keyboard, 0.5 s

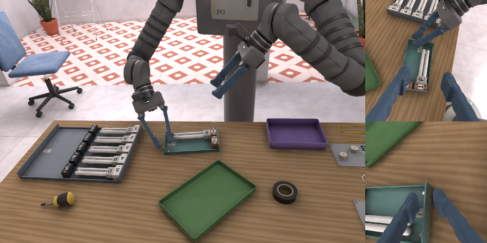R -120 593 714, 29 74 -60, -96 23 -18, 24. L 67 425 749, -67 74 1, 1 0 100, 52. Camera 624, -6 59 81, 100 9 0

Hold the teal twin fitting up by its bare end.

R> f2 s1 x24
